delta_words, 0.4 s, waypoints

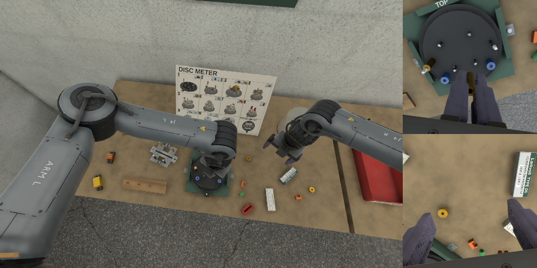R 307 698 225, 0 100 0, 75 0 -66, 94. L 46 692 153, -1 100 0, 80 0 -60, 11. Base. Head 7 66. Camera 836, 0 91 41, 100 0 0

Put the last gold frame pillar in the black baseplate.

R up 1 away 1 tipaway 0 L right 46 down 14 away 12 tipaway 1 tipright 1 close 3 B500500500
